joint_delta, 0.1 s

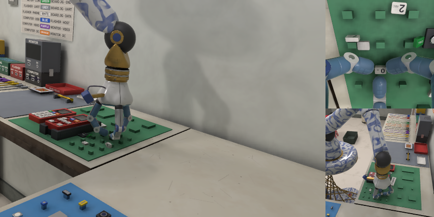R joints 3 44 -43 103 38 49 -119, 443 -267 863, 0 -1 -100, 58 82 -1, 18, tips 0 -17 133, 15 9 132, -15 8 133. Torso joints 520. Base. Camera -83 -678 1122, 86 45 -24, 49 -86 13

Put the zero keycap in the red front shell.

R500500500500500500500492t500505500i496498500m505498500 B500500500
